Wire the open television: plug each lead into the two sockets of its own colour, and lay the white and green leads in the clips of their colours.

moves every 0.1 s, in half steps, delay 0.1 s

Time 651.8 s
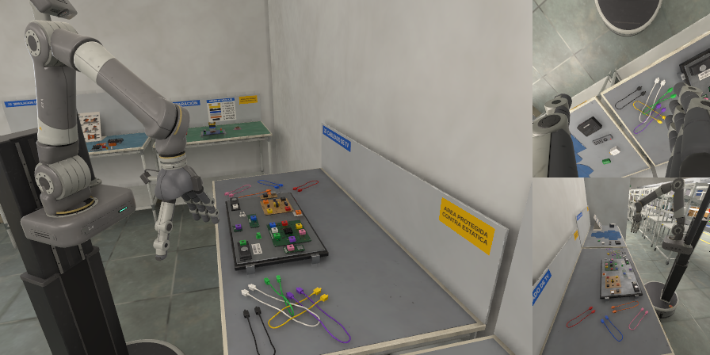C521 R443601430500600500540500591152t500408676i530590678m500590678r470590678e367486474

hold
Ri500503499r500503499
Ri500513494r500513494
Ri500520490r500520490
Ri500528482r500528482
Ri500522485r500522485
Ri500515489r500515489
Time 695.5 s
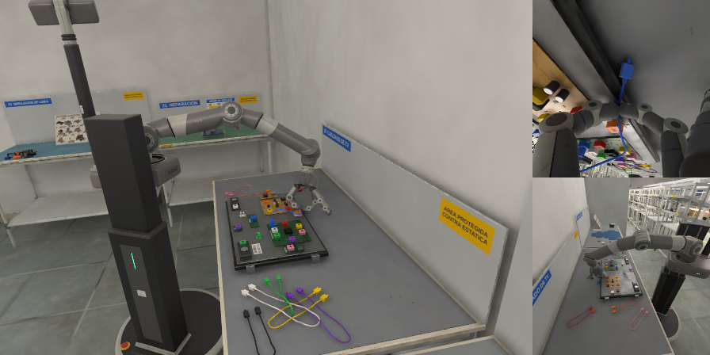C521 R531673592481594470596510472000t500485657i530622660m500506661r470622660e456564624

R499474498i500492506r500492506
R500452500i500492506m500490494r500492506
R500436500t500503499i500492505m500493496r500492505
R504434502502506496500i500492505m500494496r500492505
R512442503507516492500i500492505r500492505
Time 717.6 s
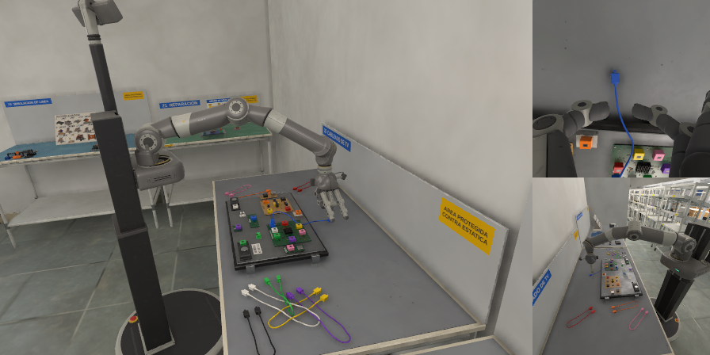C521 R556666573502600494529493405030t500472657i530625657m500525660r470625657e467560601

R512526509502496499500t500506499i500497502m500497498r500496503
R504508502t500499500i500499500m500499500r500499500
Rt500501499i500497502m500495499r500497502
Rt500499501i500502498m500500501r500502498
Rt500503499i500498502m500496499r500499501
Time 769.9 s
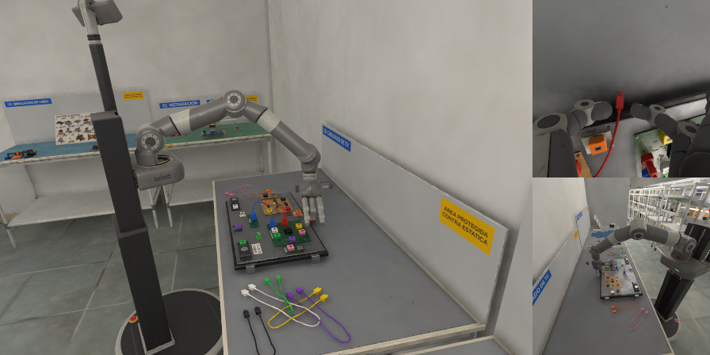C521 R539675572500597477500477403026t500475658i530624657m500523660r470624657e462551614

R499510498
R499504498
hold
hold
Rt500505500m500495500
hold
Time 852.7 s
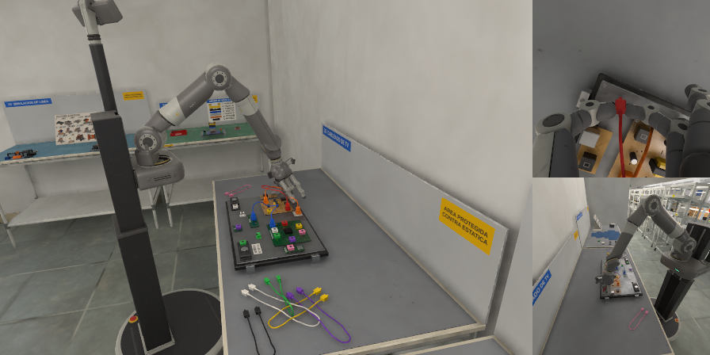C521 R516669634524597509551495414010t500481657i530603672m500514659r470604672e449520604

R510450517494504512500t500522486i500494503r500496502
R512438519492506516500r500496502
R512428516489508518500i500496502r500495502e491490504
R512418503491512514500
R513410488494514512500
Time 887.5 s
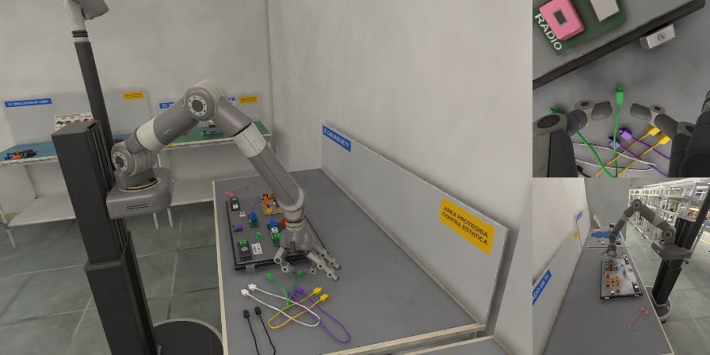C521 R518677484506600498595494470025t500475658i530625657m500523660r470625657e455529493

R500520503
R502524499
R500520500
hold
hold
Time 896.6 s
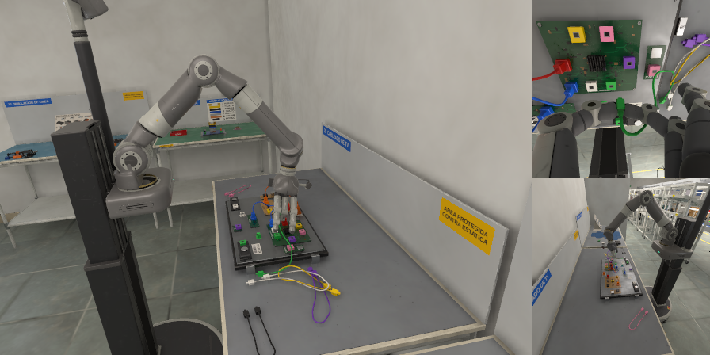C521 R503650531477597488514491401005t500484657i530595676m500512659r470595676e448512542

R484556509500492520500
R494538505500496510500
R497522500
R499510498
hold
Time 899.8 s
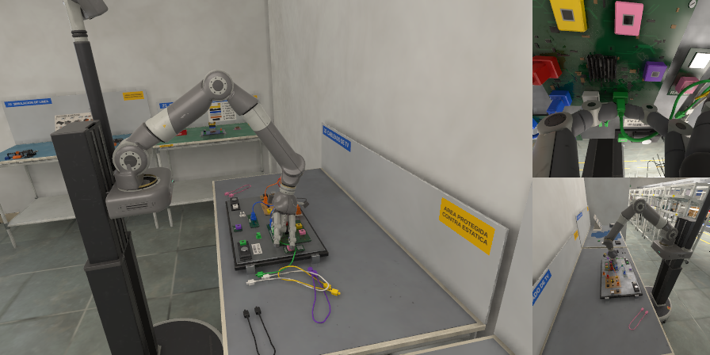C521 R499668533471595489520494402006t500484657i530626656m500513659r470626656e458525544

R497514500
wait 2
R497510500
R498504501500500500500
R498500501
R500496500499500498500
hold
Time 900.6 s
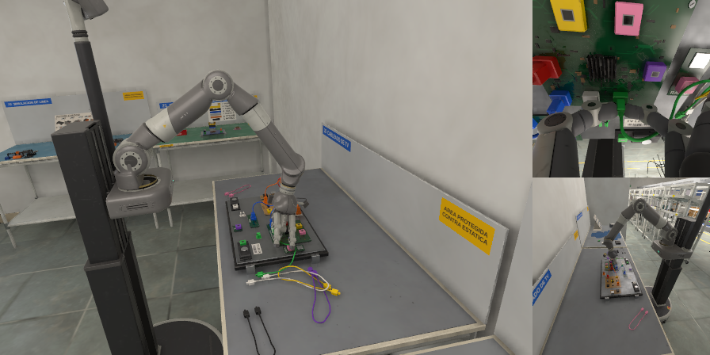C521 R500667533472595489520494402005t500484657i530626656m500512659r470626656e457524544

hold
Rt500517489m500473481
Rt500506497m500489495
Rt500499500m500500501
Rt500498500m500502500
Rt500497499m500503499
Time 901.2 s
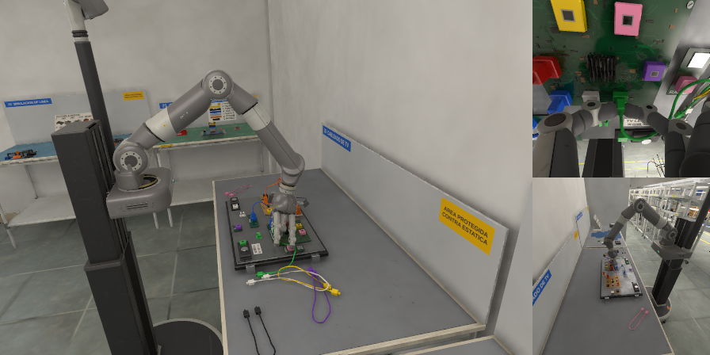C521 R500667533472595488520494402007t500483658i530626656m500513660r470626656e457524544

R498500501t500496499m500503499
Rt500491500i500499501m500509499r500499501
Rt500494500m500509500
Rm500506500
hold
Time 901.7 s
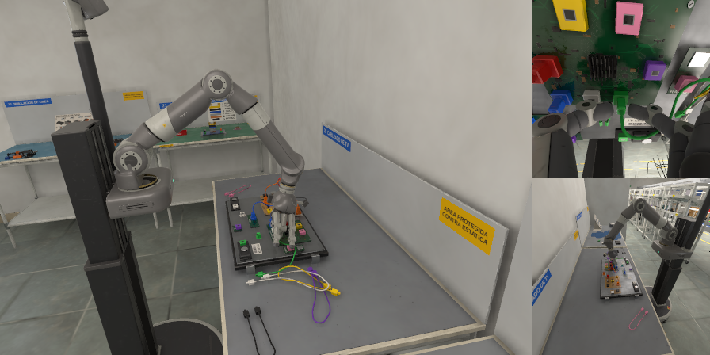C521 R499667533472595488520493402022t500476658i530626656m500521660r470625656e457524544

hold
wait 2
R508488501
R520476503
R525460503
R527448502500502500500
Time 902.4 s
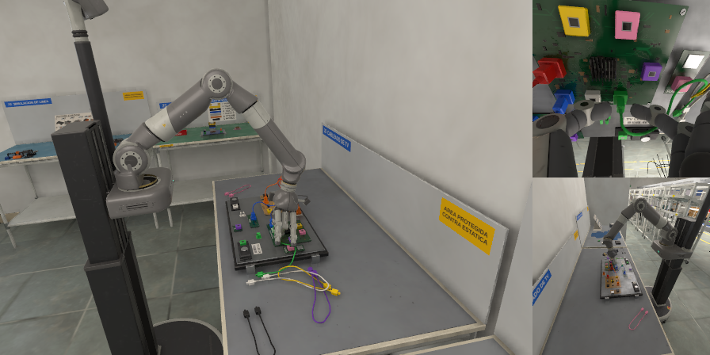C521 R501664534472595488519494402026t500474657i530625656m500523660r470625657e457523544

R528436497500510500500
R524430489500518500500
R517440480498530501500
R513454470497542502500
R512476466497554502500
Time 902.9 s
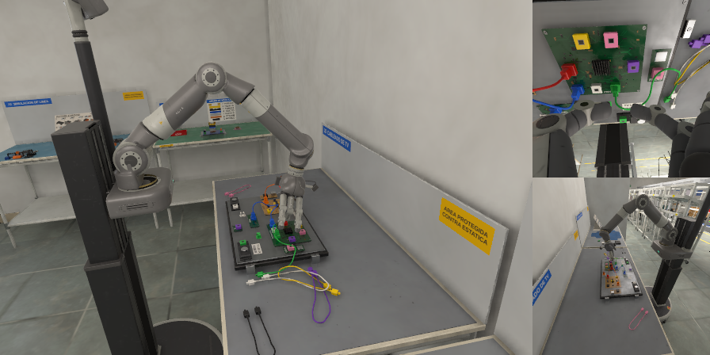C521 R508647532471595492505493400026t500474657i530625656m500523660r470625657e453518542

R511492462497564502500
R510500460497566502500
R511500462495566504500
R511500462495566504500e513514470
R508502461498566504500
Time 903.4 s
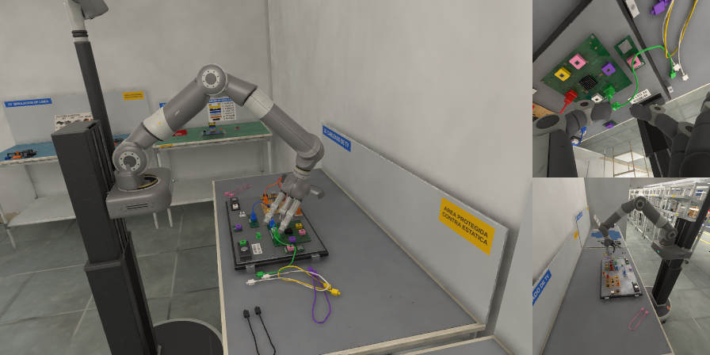C521 R511644522468595506449489415026t500474657i530625656m500523660r470625657e456520537

R510500460498566504500
R511500462498566504500
R509508463500564503500
R508520464500558503500
R506540465500548503500
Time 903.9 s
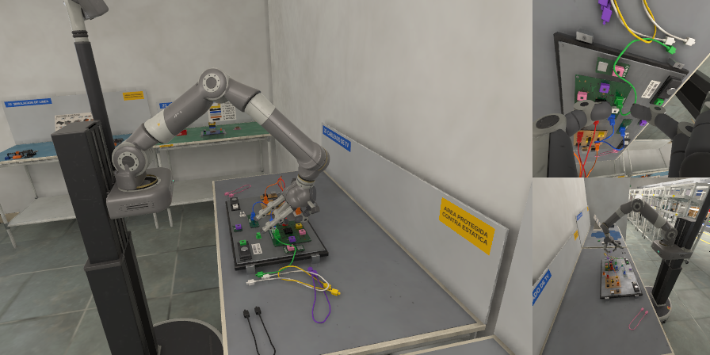C521 R514645512474594524408484463026t500474657i530625656m500523660r470625657e458524529

R507556472500536503500
R504564479498522501500
R502560486500512500500
R501544494
R500524497499502498500
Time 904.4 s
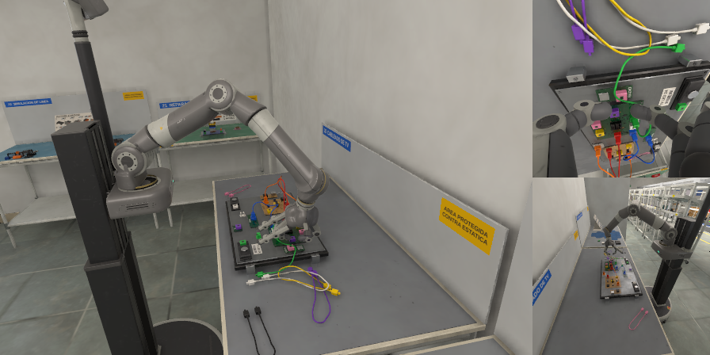C521 R516661504480593531402481493026t500474657i530625656m500523660r470625657e465535524

R500510500
hold
hold
hold
R499516498500530500500
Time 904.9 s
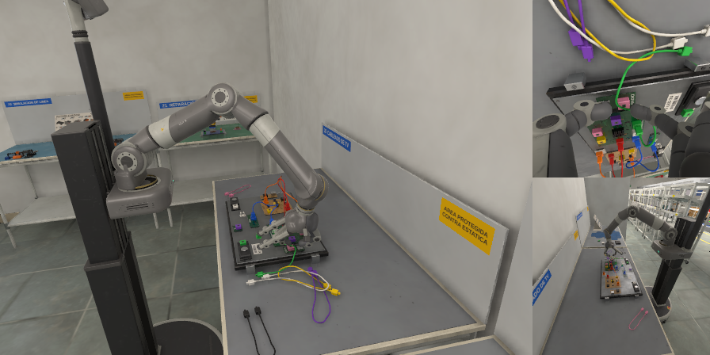C521 R516663504481593530402482494026t500474657i530625656m500523660r470625657e465535524

R499534498500556500500
R499534498500542500500
R500526500
R500518500
R500512500
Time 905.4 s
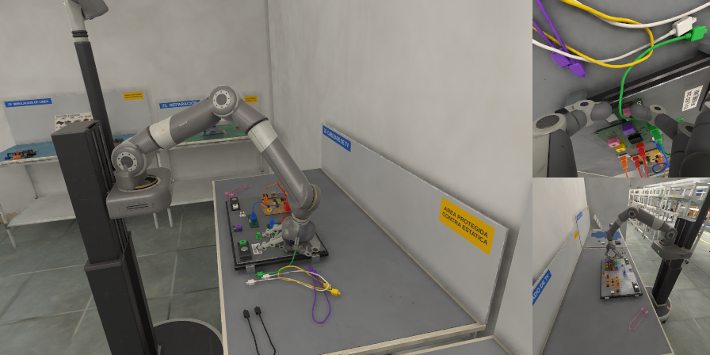C521 R516670504490593534404482521026t500474657i530625656m500523660r470625657e466537524

R500506500
hold
hold
Rt500505500m500496500
Rt500506500m500495500
hold
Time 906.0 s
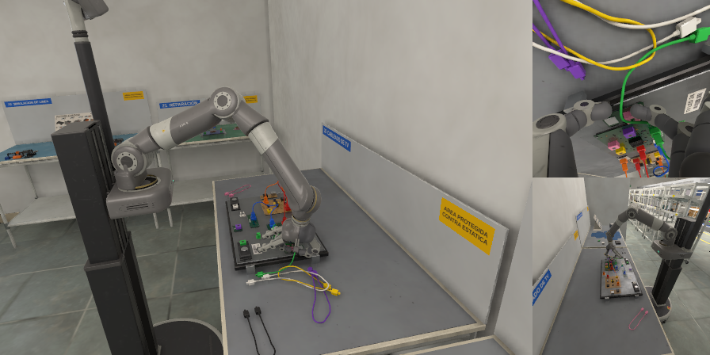C521 R516671504490593534404482520025t500475657i530625656m500523660r470625657e466538524

Rm500495500
Rt500503500m500495500
Rm500495500
Rt500503500m500495500
Rt500504500m500495500
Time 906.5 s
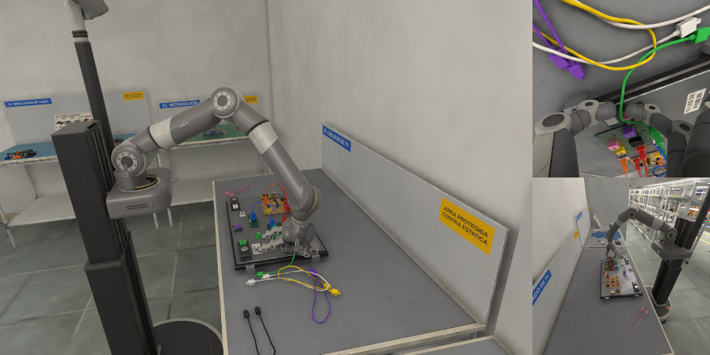C521 R516671504490593534404482520011t500481658i530625656m500515660r470625657e466538524

Rt500504500m500495500
Rt500504500m500495500
Rt500504500m500495500
Rt500504500m500495500
Rt500505500m500495500
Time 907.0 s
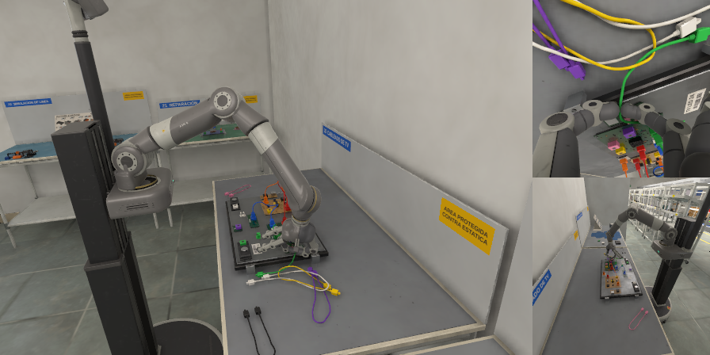C521 R516671504490593534404482520000t500485658i530625656m500509661r470625657e466538524

Rt500506499m500494499
Rt500503498i500499501m500495497r500498501
Rt500506496i500495504m500491494r500493506
Rt500508494i500491508m500487492r500493506
Rt500508495i500492507m500488493r500492506
Ri500492506r500492506
Ri500492506r500492506
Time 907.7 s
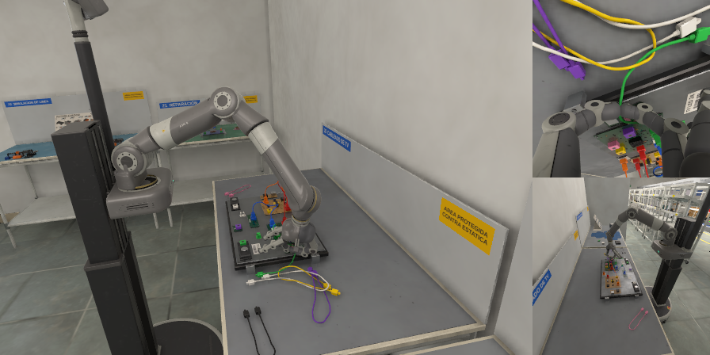C521 R516671504490593534404482520000t500488658i530619662m500506660r470618662e466538524

Ri500493505r500492505
R500498500i500492505r500492505
R499488498499498498500i500493504r500492505
R496476495497494500500i500494503r500492505
R494464489493488498500i500494503r500492505
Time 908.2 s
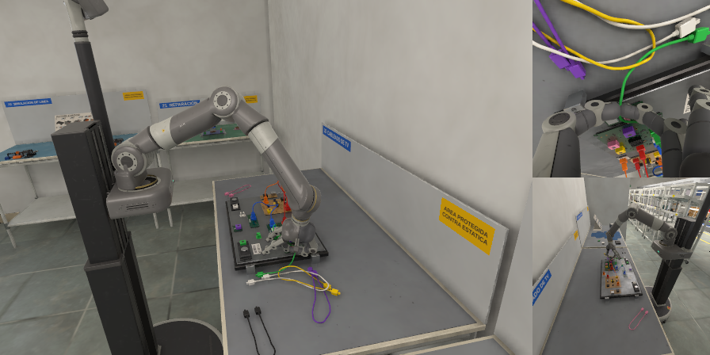C521 R516670504490594534404482520000t500488658i530607671m500506660r470606670e466537524

R494456482489480496500i500494503r500492504
R491454479486474495500i500493503
R489452476484472495500i500494503
R487450477484474495500i500495502r500498501
R488450481484478495500
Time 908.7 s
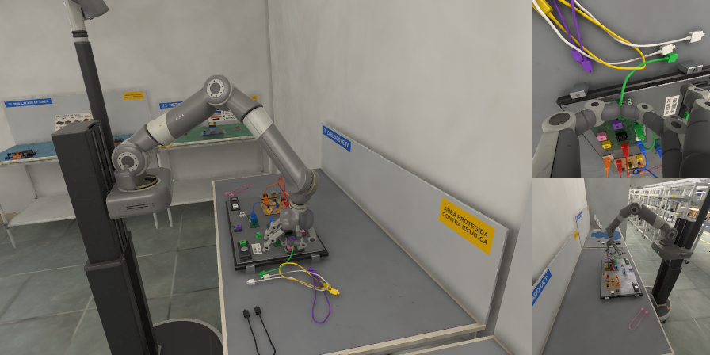C521 R514659499488597521401488502000t500488658i530597675m500506660r470596676e461528529

R489448486486486495500
R492446489488492497500r500499500e468458517
R491446492488496497500
R490446493489498498500
R491448494489498498500
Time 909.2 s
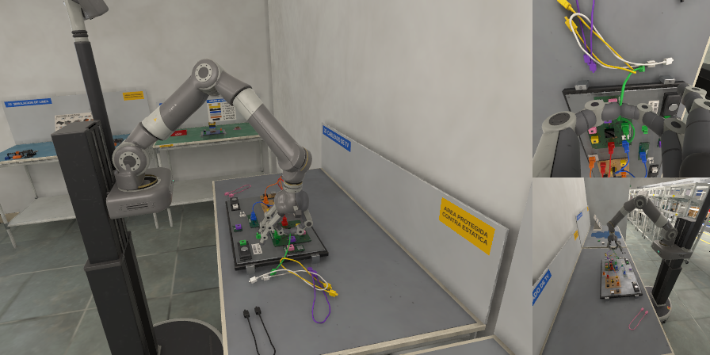C521 R511644495491599507401492491000t500488658i530594676m500506660r470594676e452516534

R494454495490498497500
R496464495493498498500
R496478495496500501500
R499490498
hold
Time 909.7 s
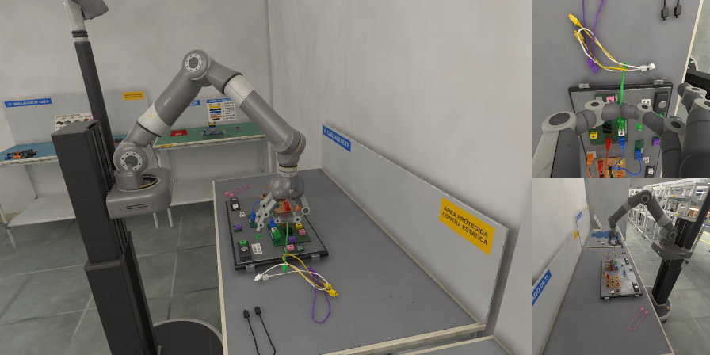C521 R509633493493600500401493490000t500488658i530594676m500506660r470594676e445509539

hold
hold
R516492501500492500500
R529484505500486500500
R536478511500480500500
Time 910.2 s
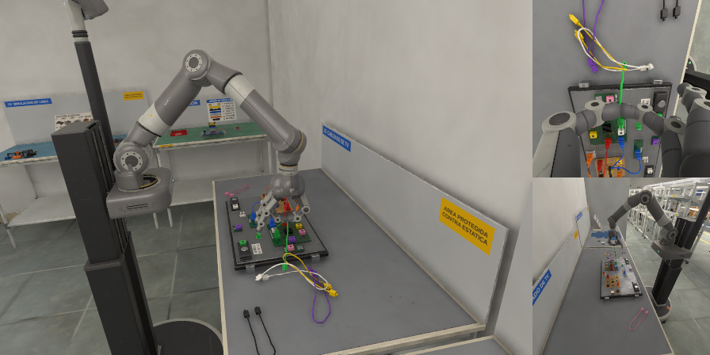C521 R510633494493600499401493488000t500488658i530594676m500506660r470594676e445509539

R539472515499476498500
R536464521499474498500
R530456523500472500500
R525454523502474499500m500488492
R521456521502476499500t500508495
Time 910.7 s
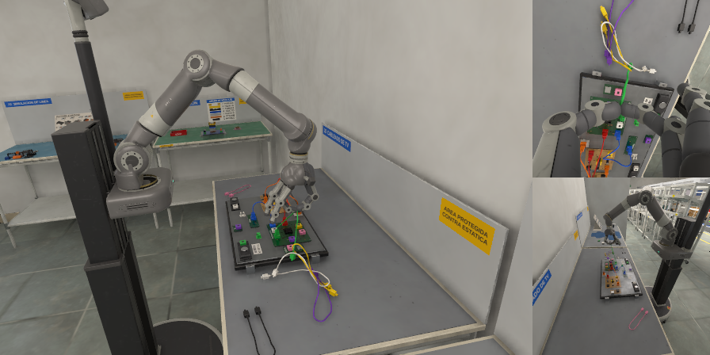C521 R518625500493600497406492466000t500487659i530594676m500508662r470594676e445509540

R513468520503482500500
R508484517500488500500
R506494508
R501498502t500505497i500501500m500492495r500501499
Ri500503499r500503499
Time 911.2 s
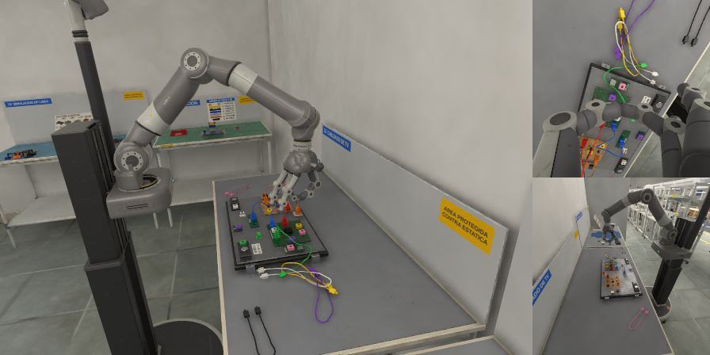C521 R522618504494600496412493453000t500489658i530594676m500506661r470594676e443507541

hold
Rt500503499i500496502m500496497r500496502
Rt500501499i500503498m500498498r500503499
Ri500508495r500508496
Ri500512494r500512494
R501506494500490500500t500500499i500511494m500499498r500510494
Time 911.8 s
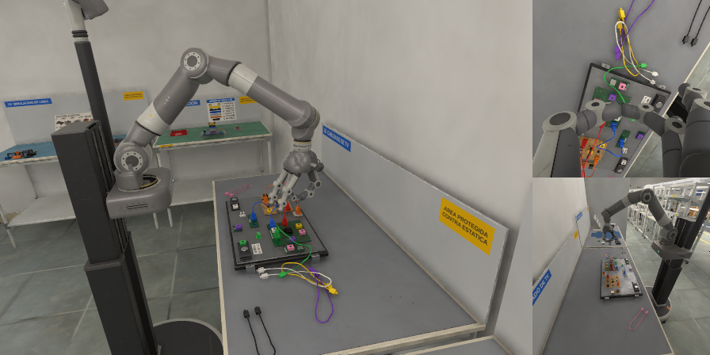C521 R522618504494600496412493453000t500488658i530598675m500508661r470599675e443507541

R504520482500472500500t500495500i500511493m500505499r500512492
R506534468500454500500t500489500i500515489m500513500r500516489
R507544457500442500500t500487500i500514489m500514500r500516488
R508548454500434500500t500490500r500511491
R508548454499432498500t500495500i500506496
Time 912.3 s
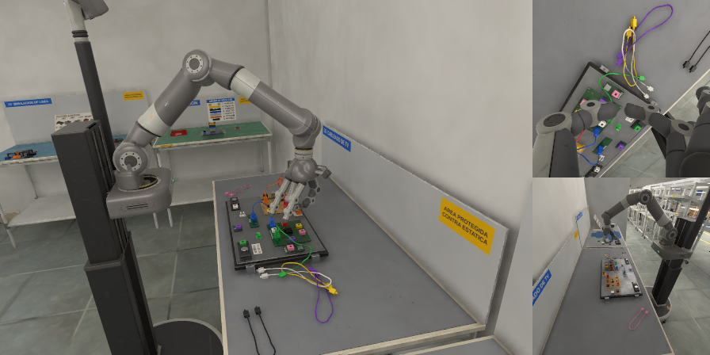C521 R523625498495600494432493427014t500480658i530618662m500517660r470619662e446509536

R507548452500430497500
R507550452500430497500i500502499
R508550451500430497500
R507550452499430498500t500501500m500499500
R507548452499432498500
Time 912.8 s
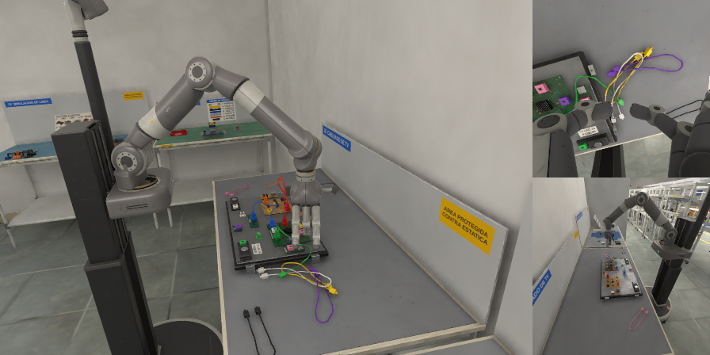C521 R526639485501600493493493400024t500475658i530625657m500523660r470624657e451514523

R507548452500432497500
R507550450500430497500e504526426
R507550450502430499500
R508548451502432499500
R508550454500432497500
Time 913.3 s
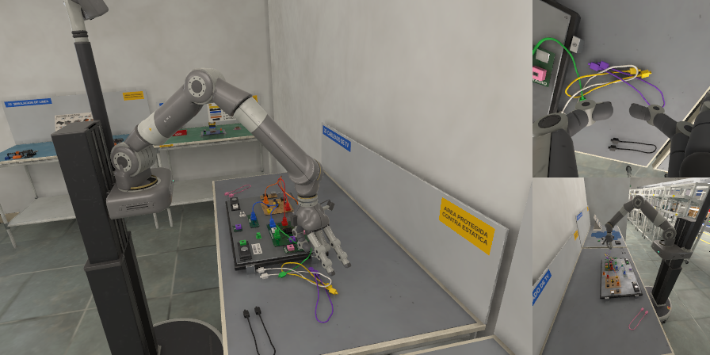C521 R528653471505600495558493419022t500476657i530625657m500522660r470624657e453522504

R507550452500432497500
R507550452502434499500
R507548460502444499500
R505546471502460499500
R502538483500474497500
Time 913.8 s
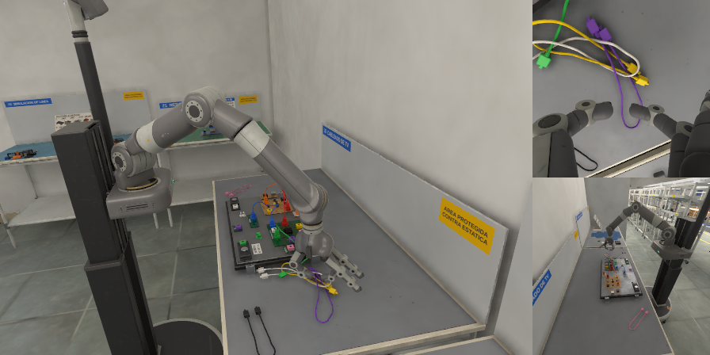C521 R530667459507600501594494468022t500476657i530625657m500522660r470624657e454535487

R501528492499488498500
R500516497500496500500
hold
hold
hold
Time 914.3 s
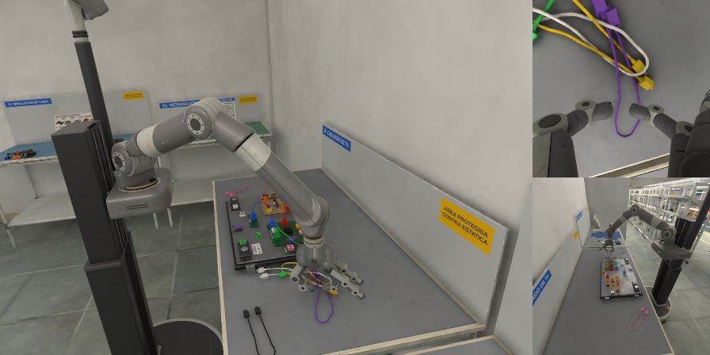C521 R530674456507600502598494480022t500476657i530625657m500522660r470624657e455541482

hold
R500516500499502498500
R500532500
R498534501500502500500
R500526500
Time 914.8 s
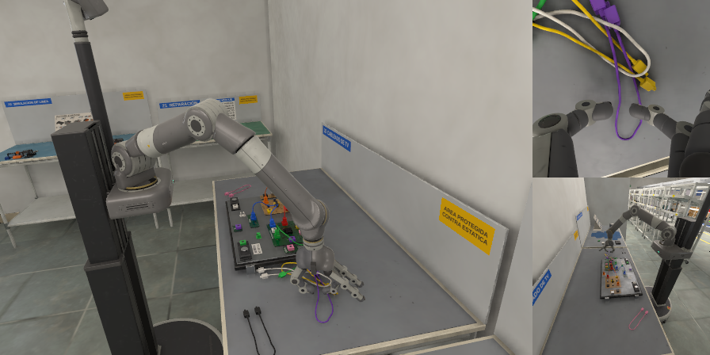C521 R530677456508600502598493479022t500476657i530625657m500522660r470624657e456543482

R500518500
R500512500
R500506500
hold
hold
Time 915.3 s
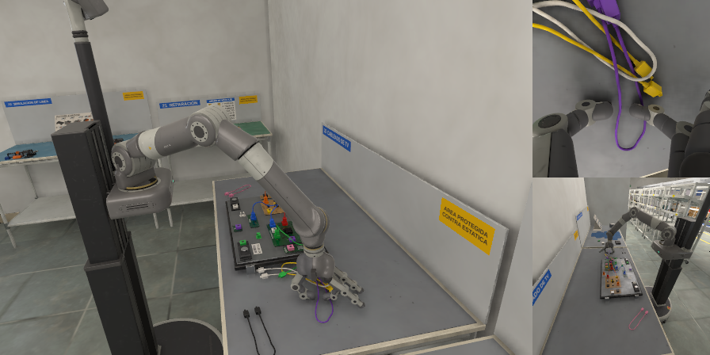C521 R530682456508600502597493479022t500476657i530625657m500522660r470624657e457546482

Rt500503500m500496500
Rt500504500m500495500
Rm500495500
Rt500504501m500495500
Rm500495500
Rt500503500m500495500
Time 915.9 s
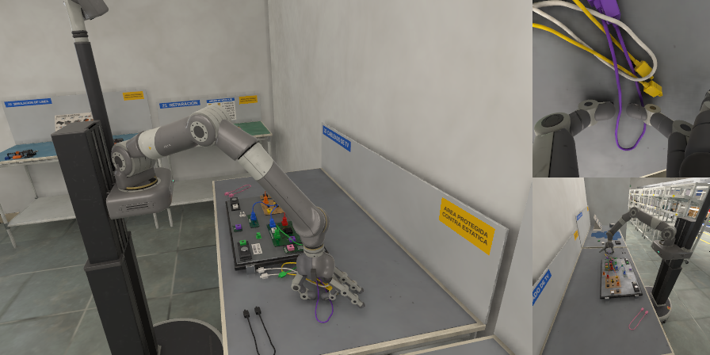C521 R530682456508600502597493479013t500480658i530625657m500516660r470624657e457546482

Rt500504500m500495500
Rt500504500m500495500
Rt500504500m500495500
Rt500505500m500496500
Rt500505500m500495500
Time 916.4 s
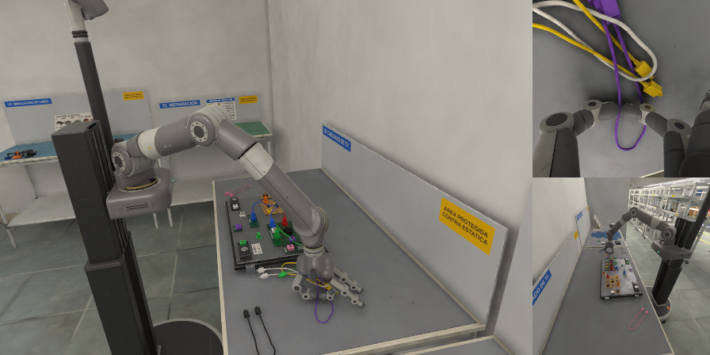C521 R530682456508600502597493479002t500485658i530625657m500509660r470624657e457546482

Rt500505499m500494499
Rt500506499m500494499
Rt500503498m500496497r500500501
Rt500505496i500497502m500492495r500496504
R500500500t500507495i500493506m500488493r500493506
R498488501t500508495i500492507m500488493r500493506
